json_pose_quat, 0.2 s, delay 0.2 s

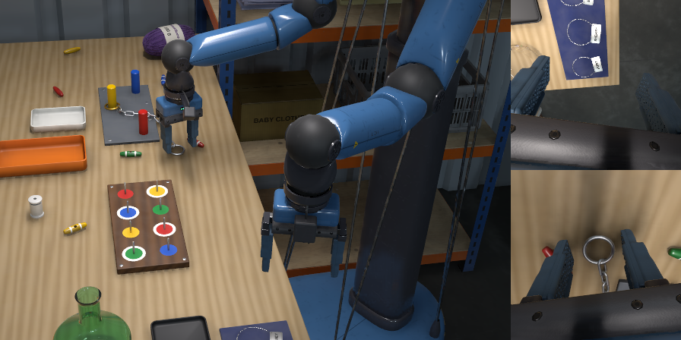R 318 -335 32, 0 0 -100, 97 -25 0, 53. L 605 300 250, 0 0 -100, -67 74 0, 94. Base. Camera 1361 928 1099, -59 -57 -57, -72 69 5
{"right": {"position": [0.318, -0.335, 0.032], "rotation": [0.001, -0.792, -0.611, 0.000], "gripper": 0.053}, "left": {"position": [0.605, 0.300, 0.250], "rotation": [0.001, 0.359, -0.933, 0.000], "gripper": 0.094}, "base": [0.000, 0.000, 0.000]}

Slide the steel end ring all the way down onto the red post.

{"right": {"position": [0.319, -0.335, 0.013], "rotation": [0.001, -0.791, -0.612, 0.000]}}
